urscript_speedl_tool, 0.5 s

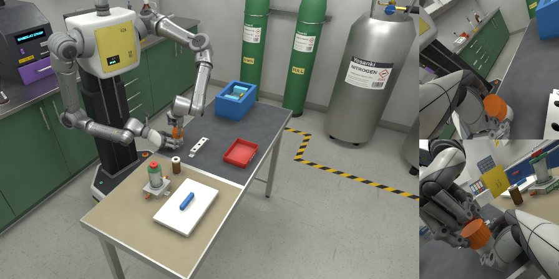R -163 908 1201, 82 42 39, 43 0 -90, 41, tips 14 20 134, 26 77 136, 6 77 135, -11 47 60. L -160 850 1208, -3 100 -1, 43 0 -90, 31, tips 13 -16 134, 16 -79 135, 7 -48 68, -11 -46 60. Base. Camera 937, 0 60 80, 100 0 0

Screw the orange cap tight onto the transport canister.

speedl(in_tool([0.000, 0.000, -0.001, 0.00, 0.00, 0.00]), a=5) # right
rq_move(191) # right
set_thumb([-0.002, 0.000, 0.000]) # right
set_index([0.000, 0.000, 0.000]) # right
set_middle([0.000, 0.000, 0.000]) # right
set_ring([0.000, 0.000, 0.000]) # right
speedl(in_tool([0.003, 0.003, 0.001, 0.05, 0.01, 1.89]), a=5) # left
rq_move(217) # left
set_thumb([-0.002, 0.001, 0.000]) # left
set_index([0.000, 0.000, 0.000]) # left
set_middle([0.000, 0.000, 0.000]) # left
set_ring([0.000, 0.000, 0.000]) # left
set_base([0.000, 0.000, 0.000])
